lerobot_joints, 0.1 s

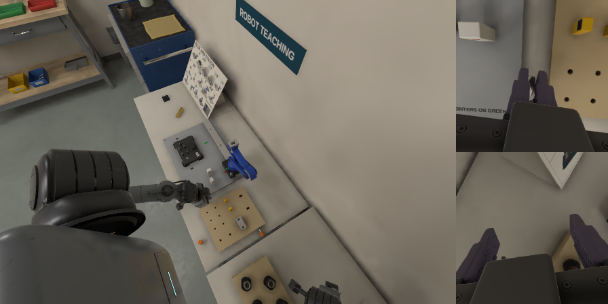R joints 13 40 -56 120 17 -103 90, 395 -228 974, 33 -38 -86, -77 -64 -1, 94. L joints -45 25 -3 114 -9 -47 23, 218 312 808, 33 2 -94, -12 -99 -6, 11. Torso joints 577. Base. Head 61 61. Camera 191 57 1692, 23 42 -88, 88 -48 0
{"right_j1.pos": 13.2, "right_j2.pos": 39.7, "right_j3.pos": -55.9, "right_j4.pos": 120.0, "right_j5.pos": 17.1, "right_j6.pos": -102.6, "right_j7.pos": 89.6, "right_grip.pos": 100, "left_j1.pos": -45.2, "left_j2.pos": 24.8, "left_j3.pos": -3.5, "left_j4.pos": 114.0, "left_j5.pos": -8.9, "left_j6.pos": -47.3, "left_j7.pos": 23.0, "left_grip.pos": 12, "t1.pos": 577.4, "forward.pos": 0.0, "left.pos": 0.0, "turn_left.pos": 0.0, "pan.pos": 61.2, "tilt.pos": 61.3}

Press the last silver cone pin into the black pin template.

{"right_j1.pos": 13.3, "right_j2.pos": 39.7, "right_j3.pos": -55.9, "right_j4.pos": 120.0, "right_j5.pos": 17.1, "right_j6.pos": -102.6, "right_j7.pos": 89.7, "right_grip.pos": 100, "left_j1.pos": -51.1, "left_j2.pos": 24.4, "left_j3.pos": -5.7, "left_j4.pos": 114.2, "left_j5.pos": 4.4, "left_j6.pos": -33.9, "left_j7.pos": 16.2, "left_grip.pos": 0, "t1.pos": 577.4, "forward.pos": 0.0, "left.pos": 0.1, "turn_left.pos": 0.0, "pan.pos": 61.2, "tilt.pos": 61.3}
